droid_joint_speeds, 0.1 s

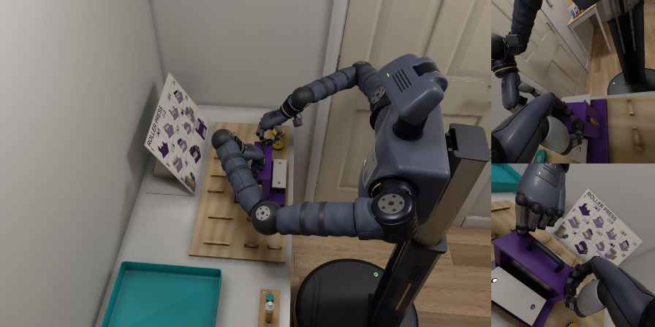R joints 29 68 -38 131 46 -71 45, 453 -259 964, 0 0 -100, 98 18 0, 19, tips 15 29 124, 25 62 126, 5 64 125, -10 41 58, -21 40 53. L joints 71 2 -71 63 101 -91 -81, 483 -88 966, 0 0 -100, 76 65 0, 10, tips 16 -29 124, 16 -65 125, 6 -44 65, -10 -41 57, -22 -40 53. Torso joints 735. Base. Camera 293 947 2147, 14 -67 -73, -98 -20 0

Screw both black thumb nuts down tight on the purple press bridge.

[0.00, -0.17, -0.04, 0.04, -0.33, -0.37, 0.46, 0.80, -0.003, -0.046, 0.006, 0.006, 0.028, 0.008, 0.000, 0.027, 0.006, 0.000, 0.000, 0.000, 0.000, 0.000, 0.000, 0.13, -0.15, -0.19, -0.28, 0.16, -0.17, -0.49, 0.89, 0.004, 0.034, 0.005, -0.008, -0.045, 0.011, 0.000, 0.000, 0.010, 0.001, 0.009, 0.018, -0.004, 0.000, 0.017, 0.006, 0.000, 0.000, 0.00]
